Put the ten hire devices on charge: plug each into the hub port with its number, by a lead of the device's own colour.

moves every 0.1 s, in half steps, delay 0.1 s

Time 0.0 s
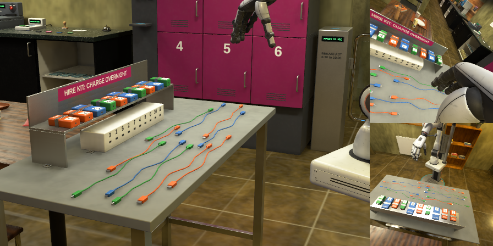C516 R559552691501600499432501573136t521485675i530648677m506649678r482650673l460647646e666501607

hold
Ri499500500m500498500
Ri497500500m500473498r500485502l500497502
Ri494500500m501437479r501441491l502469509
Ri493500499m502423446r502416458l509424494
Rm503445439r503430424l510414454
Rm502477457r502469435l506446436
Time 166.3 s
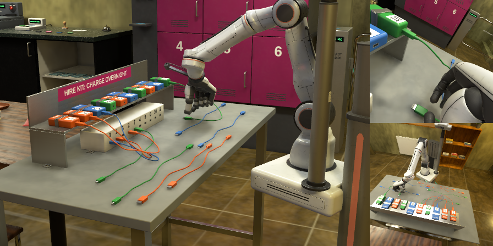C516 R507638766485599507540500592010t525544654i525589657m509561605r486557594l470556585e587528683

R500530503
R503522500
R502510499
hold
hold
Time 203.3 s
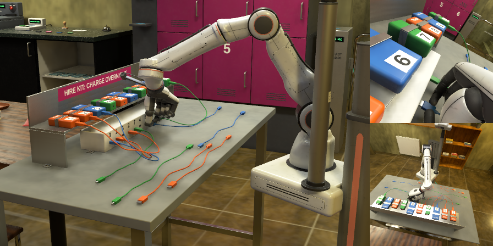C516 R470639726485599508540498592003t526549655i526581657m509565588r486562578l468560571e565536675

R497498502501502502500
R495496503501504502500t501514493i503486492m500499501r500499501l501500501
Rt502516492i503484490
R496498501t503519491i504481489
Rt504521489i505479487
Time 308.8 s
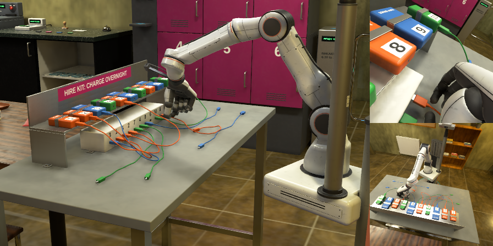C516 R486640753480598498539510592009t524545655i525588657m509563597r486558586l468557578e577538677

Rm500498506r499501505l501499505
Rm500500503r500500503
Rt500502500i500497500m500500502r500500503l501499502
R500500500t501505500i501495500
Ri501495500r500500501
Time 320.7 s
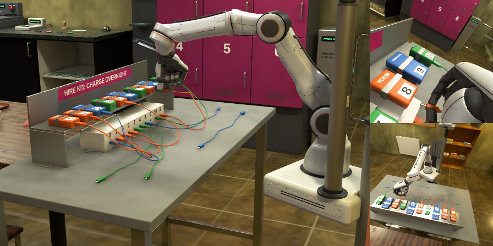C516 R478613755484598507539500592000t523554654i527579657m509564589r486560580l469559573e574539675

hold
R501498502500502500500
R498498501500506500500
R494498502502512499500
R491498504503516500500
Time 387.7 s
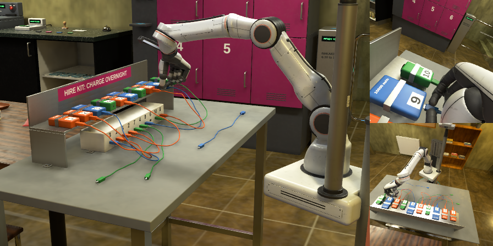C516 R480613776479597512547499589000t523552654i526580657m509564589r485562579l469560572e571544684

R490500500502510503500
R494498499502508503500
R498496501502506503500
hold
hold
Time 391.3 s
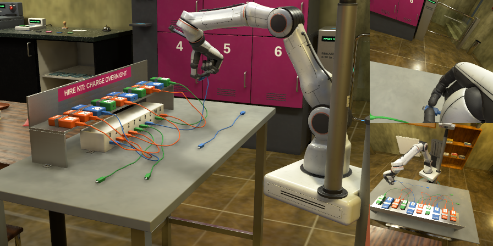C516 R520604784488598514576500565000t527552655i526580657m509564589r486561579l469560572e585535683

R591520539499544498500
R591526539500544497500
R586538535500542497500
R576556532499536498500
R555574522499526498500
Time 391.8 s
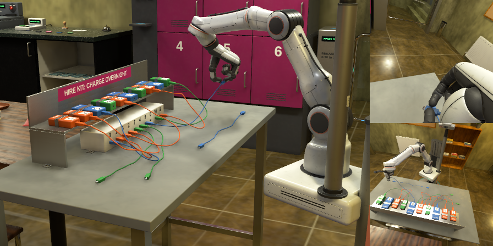C516 R544612794494598517595500530000t526552656i526579657m509564589r486561579l469560572e586538691

R534588513500516497500t502526485i505477485r500501499
R515592504500508497500t502526484
R506586501t502527483i505476483
R502572499
R500560497
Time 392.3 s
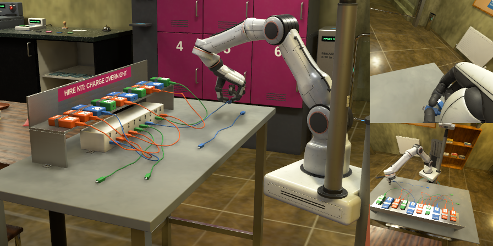C516 R550635797497599517598499520000t526552656i527579657m509564589r486562579l469560572e584543697

R500540497
R500526497
R502512499t503525485i504477485
Rt503521488i503481488m500501498r499500499l500500499
R502504499t503518490i503483490
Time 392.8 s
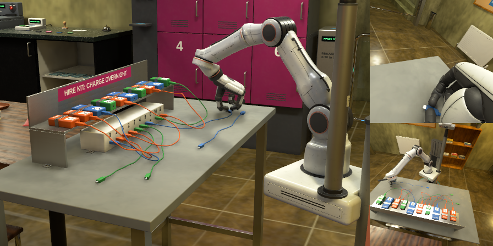C516 R550643796497598517598499520000t524552655i526580657m509564589r486562579l469560572e582545699

Rt504521488i504481488m500500499
Rt503523487i502479486m500499501l501500501
Rt504525485i498477485
Rt504517492i502484491
R502502499t502503499i505495498m500501499l500500499
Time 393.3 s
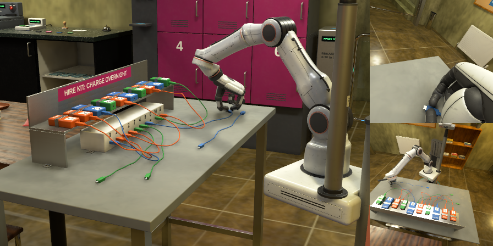C516 R550643797497598517598499520000t523552655i526580657m509564588r485562579l468560572e582545699

R502500499t501499500i504500500
Rt500498500i502501500
R502498499t500497500i501503500
Rt500497500i501503500
Rt500495500i499507500m500498506r501497504l501499502
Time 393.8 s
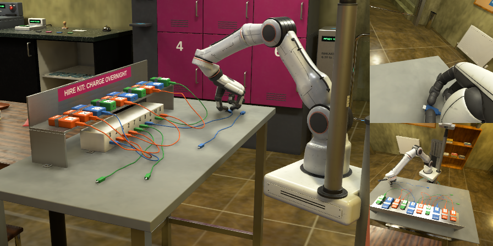C516 R550643796497599517598499520002t524550655i531581657m509565587r485562578l468560571e582545699

Rt500497500i498506500m500497510r501497509l502497507
Ri496504500m500500510r500498507l502497510
Rm500500509r500498510l501498506
Ri497500500m500500508
Rr500499506l500500502
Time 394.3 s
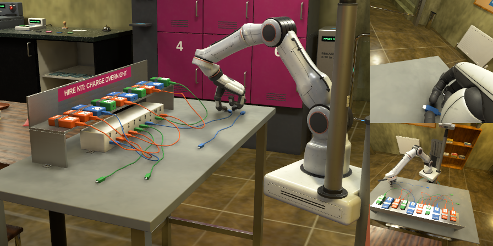C516 R550643796497599517598499520008t524546655i527587657m509563599r486558587l469556580e582545699

Rm499499503
Rl501500502
Ri499500500m500500501l501500502
Rl501500502
Rl500500502
R501500494501496502500l500499502
R503502490501492502500
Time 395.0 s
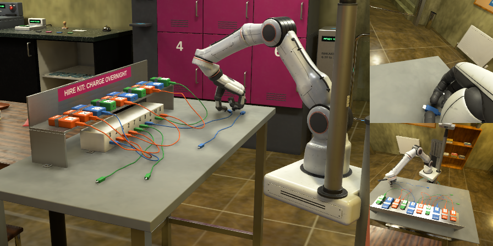C516 R550643796497599517598499520007t524546655i525588657m509562605r486557594l470556583e582545699

R505504489500492500500
R504506492500492500500
R501506494
hold
hold
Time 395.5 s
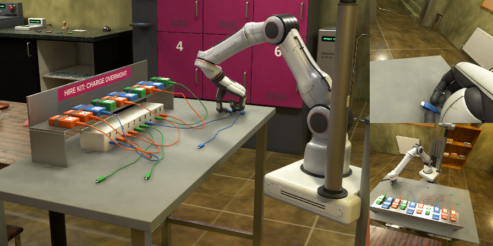C516 R550645794496598517596500527007t525547655i525587657m509562605r486557594l469555585e584543697

R502500499i500499500
Rt500501500i500498500
Rt500505500i501494500
hold
R502498499i501495500
Rt500498500i500499500
Rt501506497i501493496m500500499r500500499l501500499
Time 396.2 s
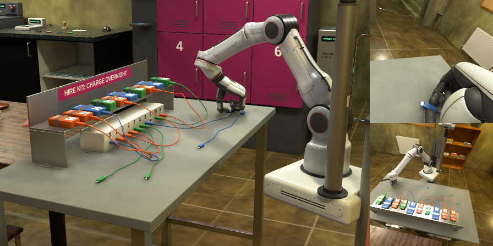C516 R550645794496598517596500527000t525551655i526582657m509562605r486557594l469555585e584543697

Rt502516491i503484490m500500495r500500496l501501496
Rt503525486i504477485
Rt503523487i504478486m500500495r500500496l501501496
Rt503524488i504476486m500500496r500500496l501501496
Rt503521490i503479488m500500496r500500496
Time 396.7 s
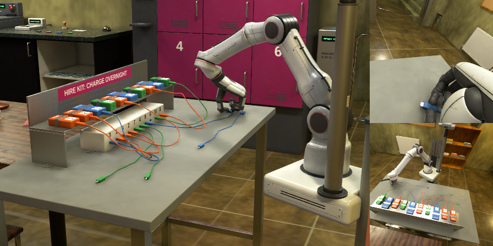C516 R550645794496598517596500527000t525552653i527581656m509562599r486557589l470556580e584543697

Rt503517492i503482490m500500496r500501496l500501497
Rt502513494i503486493m500500496r500501496l500501497
Rt502510495i502489494m500500496r500501496l500501497
R502488499m500500496r500501496l500501497
R502474499m500501496l500501497
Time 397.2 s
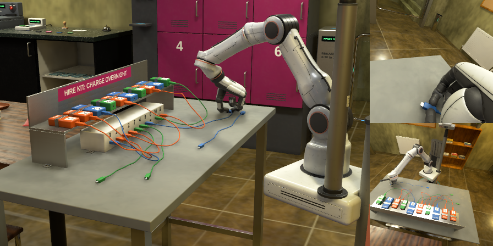C516 R550645794496598517596500527000t524552654i526580657m509562593r486558583l470558575e584543697

R502452499r499502498
R502434499
R500408500
R496392498500498500500t502513494i503487492m500501499r500502499
R475392486499486498500t502516493i503484491
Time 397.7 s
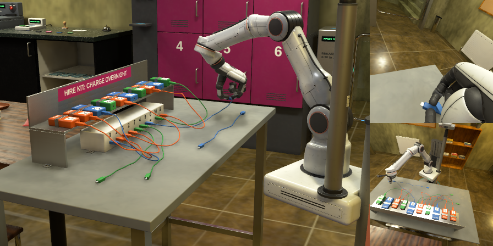C516 R550627794495598517596500527000t525552654i526580657m509563589r486560580l469559572e587539694

R446402472499474498500t503518491i504482489
R420424459500462500500t503521489i504480487
R402446452500452500500t503523487i505478485
R394468447500448500500t503524487i505476485
R389480446501446502500i504476484
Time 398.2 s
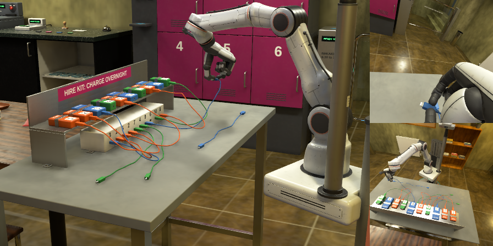C516 R534607787492599515586499552000t525552654i527580657m509564589r486561579l469559572e588535685

R386488446501446502500t504524487
R387492448500446503500
R387502455500450503500
R391514464500456503500
R409532486500470503500
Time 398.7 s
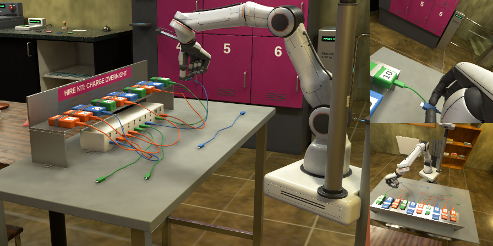C516 R500605772487599508548499588000t524552654i526580657m509564589r486561579l469559572e584534678

R434544507501486504500
R457540516
R470522514
R484508509
Rt504521489i504479486r499501499l500501500
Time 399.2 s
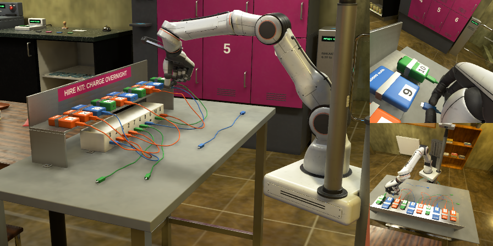C516 R485613773485599507539499592000t524552654i526580657m509564589r486561579l469559572e575541682

Rt503517491i503482489m500500499l500501499
Rt503513494i502486492r499501498
Rt502510496i501489494
Rr500500499
Rm500500501r500500501l501499501
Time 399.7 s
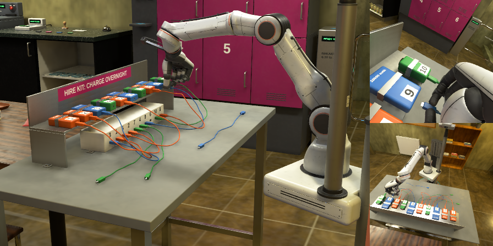C516 R485613774484598507539500592000t525551654i526580657m509564588r485562578l468560571e574541682

R502498499
hold
R500498500500502500500
R497498502500504500500
R493498505500504500500
R493498505500504500500
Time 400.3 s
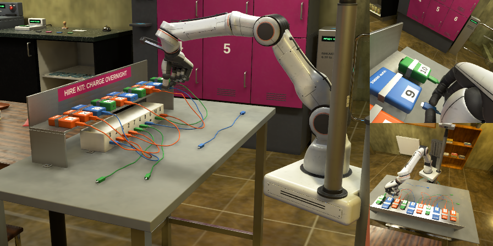C516 R484613774484598507541500591000t525551654i526580657m509564589r485561579l469559572e573542683

R495498503502506499500
R495498503502506499500
hold
R500498500
hold
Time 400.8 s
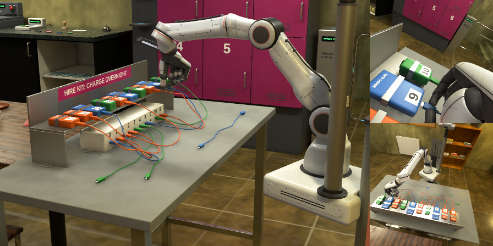C516 R482614775486599509544499590000t525551654i526580657m509564589r485561579l469559572e570545684

hold
R501498502
R498498501
R498498501
R498498501
R498498501501502502500t503513494i503487492
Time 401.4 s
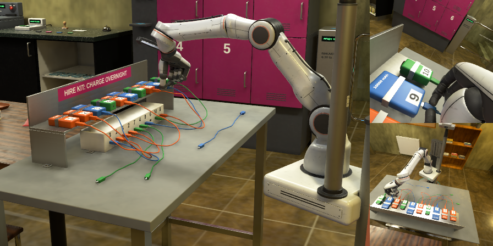C516 R481613775485599509544499590000t524551654i526580657m509564589r485561579l469559572e570545684

R498500501500504503500t503516492i503484490
R497500500t504518491i504482489
Rt504521489i504480487
Rt505523487i505478485
Rt505524487i505476484
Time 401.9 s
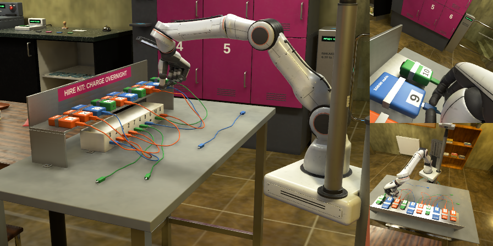C516 R481613775484598509546499589000t524552654i526580657m509564589r485561579l469559572e569546685

hold
hold
hold
hold
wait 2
R497500500501502502500
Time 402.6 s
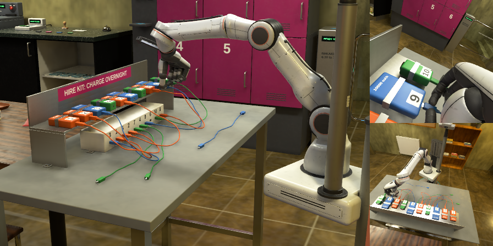C516 R481613776484598509546499589000t524552654i527580657m509564589r485561579l469559572e569546685

hold
R497500500501504502500
R496500501501504502500
hold
hold
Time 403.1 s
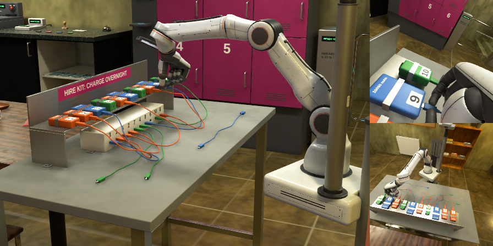C516 R481613776483598510549499587000t523552654i527580657m509564589r485561579l469559572e569546685

hold
hold
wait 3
R496500498500502500500
R493500497501504502500
R493500497501504502500
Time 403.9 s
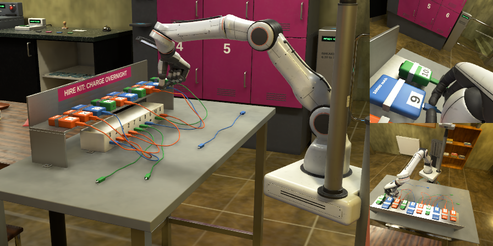C516 R480613776483598511550499587000t523552654i527580657m509564589r485561579l469559572e569546685

R493498497501504502500
hold
hold
Rt507524487
hold
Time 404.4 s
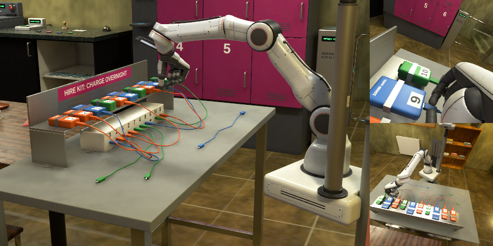C516 R480613776482598512552499585000t523552654i527580657m509564589r485561579l469559572e568547685

hold
hold
hold
hold
hold
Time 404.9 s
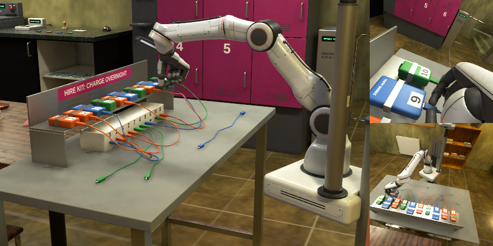C516 R480613776482598512552499585000t524552654i527580657m509564589r485561579l469559572e568547685

hold
hold
hold
R497500500
hold
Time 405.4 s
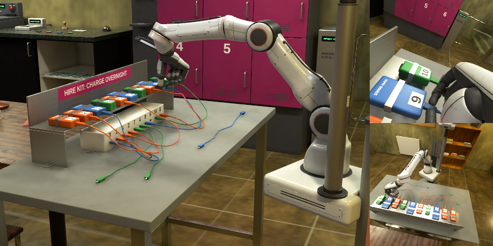C516 R480613776482598512552499585000t524552654i527580657m509564589r485561579l469559572e568547685

hold
hold
hold
hold
hold
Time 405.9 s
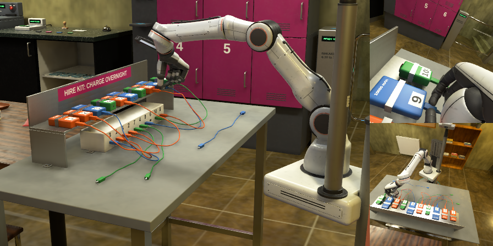C516 R480613776482598512552499585000t524552654i527580657m509564589r485561579l469559572e568547685

hold
R497500500498502501500
R496500501500504503500t507524487
R496502501502506503500
R493502500502506503500
R491502501501506502500
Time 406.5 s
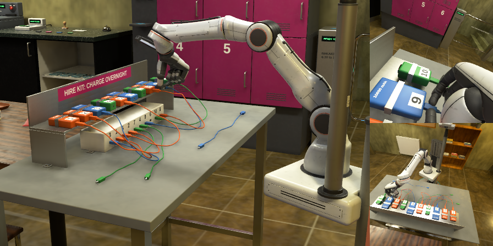C516 R479613776480597513555500583000t524552654i527580657m509564589r485561579l469559572e567547685

R491502501501506502500
Rt504524487
R491500501
hold
hold
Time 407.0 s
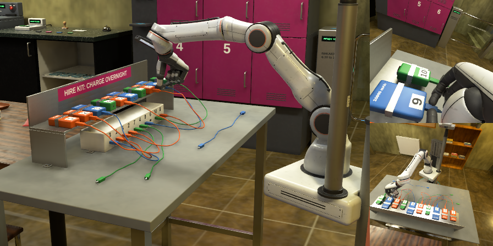C516 R479613776480597515558500581000t521553653i527581657m509564589r485561579l469559572e567548685

hold
R494502499
R493502500501500502500
R491502501501498502500
hold
R491502501500498500500
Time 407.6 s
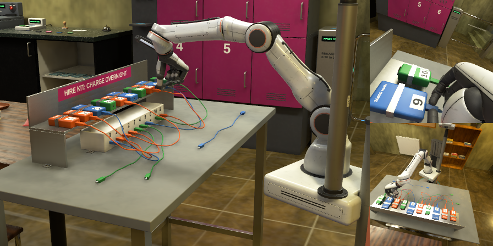C516 R478613776479596515558500582000t520553653i527581657m509564589r485561579l469559572e567548685

hold
hold
R493500500503500498500
R493500500505500497500
R491500501507500495500
hold
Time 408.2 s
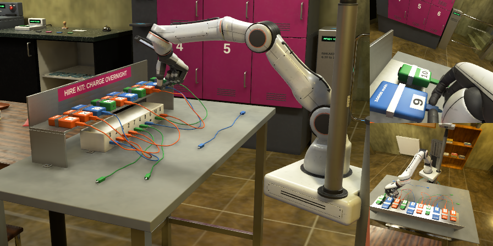C516 R478613776479596517558498582000t520553653i527581657m509564589r485561579l469559572e567548685

R490500503498498501500
R490500503493498505500
R490500503492498503500
hold
R491500501500500500500
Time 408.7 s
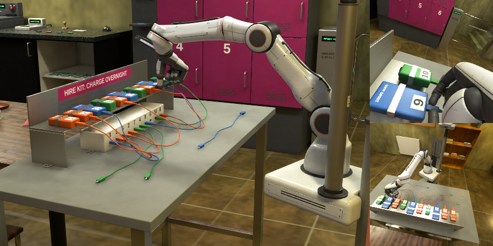C516 R478613777478596515557500582000t519553653i527581657m509564589r485561579l469559572e567548685

hold
hold
R493500500
R496500501
R499500498
R500500497
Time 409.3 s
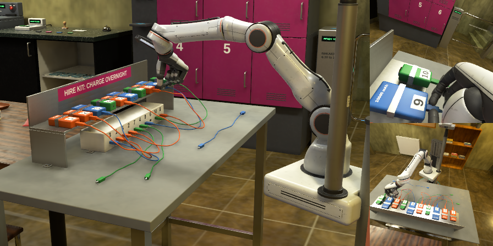C516 R478613777478596515557500582000t519553653i527581657m509564589r485561579l469559572e567548685

R500500497
hold
hold
R503500498
R506500498
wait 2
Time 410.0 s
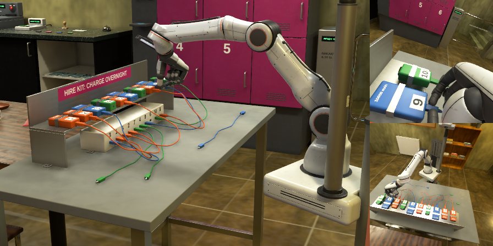C516 R479613776478596515557500582000t520553654i527580657m509564589r485561579l469559572e568547685

hold
hold
hold
R506498498
R508498497
hold
